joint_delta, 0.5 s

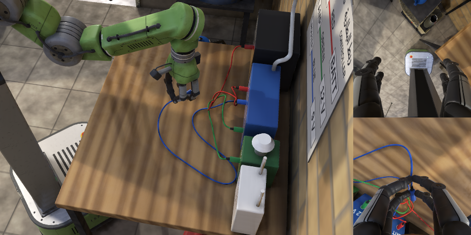R joints 40 -28 58 82 114 152 -14, 325 -413 94, -5 0 -100, 1 100 0, 0, tips 19 -4 146, 18 6 147, -18 12 145, -18 -11 146. L joints -15 -42 75 82 115 154 -140, 370 117 138, 0 0 -100, 0 -100 0, 126, tips 18 74 147, 18 -74 147, -18 -74 147, -18 74 147. Torso joints 802. Base. Camera -70 -1006 934, 33 51 -80, 83 -56 -1

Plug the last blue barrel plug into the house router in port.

R713535504451487500470501t499524484i500461473m500466479r500535478 L500501499500500500500500 B500500500
